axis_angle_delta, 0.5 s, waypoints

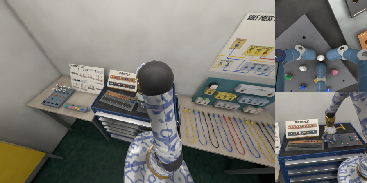R 438 32 977, 0 0 -100, 100 -1 0, 22, tips 0 -19 133, 17 10 132, -16 9 132. Base. Camera 18 138 1605, 66 -11 -74, -17 -99 0

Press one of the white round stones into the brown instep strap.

position: 0.0 0.0 0.0; gripper: 0.6; thumb: 0.0 0.9 0.0; index: -0.7 -0.5 0.0; middle: 0.7 -0.4 0.0
base: 0.0 0.0 0.0
